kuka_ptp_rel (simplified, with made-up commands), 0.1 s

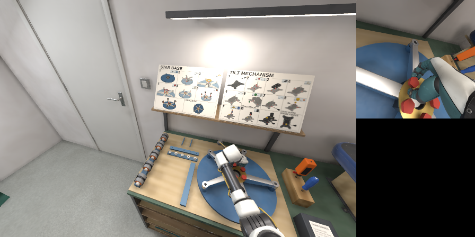R joints 16 20 73 -16 -77 71, 466 -479 109, 0 1 -100, 29 -96 -1, 30, tips 15 25 124, 24 67 125, 7 71 126, -10 43 57, -22 41 51. Torso joints 437. Base. Head -13 35. Camera 78 -24 817, 80 -18 -58, -22 -98 0

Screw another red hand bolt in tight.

PTP_REL {A1 -2.62, A2 2.83, A3 2.52, A4 6.98, A5 5.08, A6 -9.82}
GRIP(29.5)
SET_ring({ring_x 0.0, ring_y -1.6, ring_z 3.7})
SET_little({little_x 0.9, little_y -1.0, little_z 3.7})
